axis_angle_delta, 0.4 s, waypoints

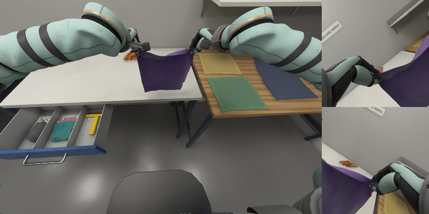R 574 -149 1091, 36 31 -88, 93 0 38, 0, tips 14 36 103, 17 46 105, 4 44 104. L 574 57 1092, 37 -17 -91, -93 0 -38, 0, tips 12 -34 105, 19 -42 105, 3 -36 104. Base. Head -3 45. Camera 166 -5 1310, 57 -4 -82, -5 -100 1

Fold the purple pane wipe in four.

right position: -1.1 0.0 -0.2; gripper: 0.0; thumb: 0.1 1.4 -0.6; index: -0.1 -1.2 -0.5; middle: 0.0 -0.2 -0.1
left position: -1.0 0.0 -0.2; thumb: 0.2 -2.0 -0.9; index: -0.3 1.5 -0.7; middle: 0.2 0.5 -0.3
base: 0.0 0.0 0.0
